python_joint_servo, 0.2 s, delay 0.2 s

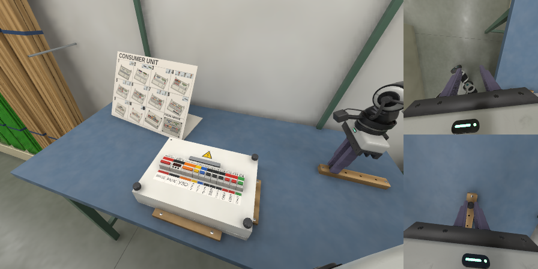R joints 121 98 -122 102 -94 90 -50, 332 -547 36, 0 0 -100, 81 -59 0, 18. L joints 106 77 -87 119 102 -104 -69, 360 352 163, 0 0 -100, 92 -38 0, 55. Torso joints 347. Base. Camera 150 -25 473, 71 -23 -67, -30 -95 0
right.servo_j([2.113, 1.719, -2.129, 1.773, -1.648, 1.564, -0.865])
right.gripper.move(0.018)
left.servo_j([1.843, 1.341, -1.525, 2.076, 1.778, -1.811, -1.203])
left.gripper.move(0.055)
torso.move(0.347)
base.move(0.000, 0.000, 0.000)

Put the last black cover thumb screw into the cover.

right.servo_j([2.136, 1.704, -2.030, 1.772, -1.616, 1.688, -0.867])
right.gripper.move(0.000)
